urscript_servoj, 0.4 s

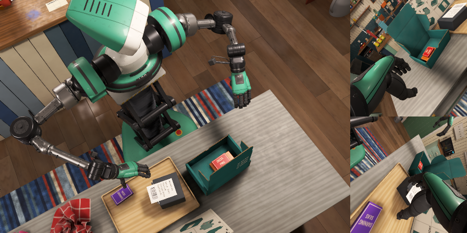R joints 72 89 -72 118 114 -54 -75, 419 -280 990, 32 -3 -95, 4 100 -2, 91, tips 15 -6 124, 21 100 125, 4 100 125, -12 100 122, -27 97 106. L joints 13 63 9 129 74 -77 4, 431 263 1065, 10 -4 -99, -85 51 -11, 52, tips 15 -13 124, 21 -80 125, 4 -80 125, -12 -81 122, -28 -83 109. Torso joints 290. Base. Camera 926 -293 2395, -40 20 -89, 60 79 -9
servoj([1.2485, 1.5527, -1.2643, 2.0599, 1.9907, -0.9452, -1.3013]) # right
rq_move(13) # right
set_thumb([0.015, -0.006, 0.124]) # right
set_index([0.021, 0.100, 0.125]) # right
set_middle([0.004, 0.100, 0.125]) # right
set_ring([-0.012, 0.100, 0.122]) # right
set_little([-0.027, 0.097, 0.106]) # right
servoj([0.2234, 1.0929, 0.1515, 2.2547, 1.2883, -1.3435, 0.0707]) # left
rq_move(117) # left
set_thumb([0.015, -0.013, 0.124]) # left
set_index([0.021, -0.080, 0.125]) # left
set_middle([0.004, -0.080, 0.125]) # left
set_ring([-0.012, -0.081, 0.122]) # left
set_little([-0.028, -0.083, 0.109]) # left
set_torso([0.290])
set_base([0.000, 0.000, 0.0000])

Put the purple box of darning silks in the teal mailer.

servoj([1.1623, 1.6722, -1.3346, 1.9221, 2.2045, -0.9400, -1.6632]) # right
rq_move(11) # right
set_little([-0.028, 0.100, 0.104]) # right
servoj([0.2249, 1.0933, 0.1495, 2.2538, 1.2878, -1.3433, 0.0706]) # left
rq_move(116) # left
set_thumb([0.015, -0.014, 0.124]) # left
set_little([-0.028, -0.083, 0.110]) # left
set_base([0.000, 0.000, -0.0001])
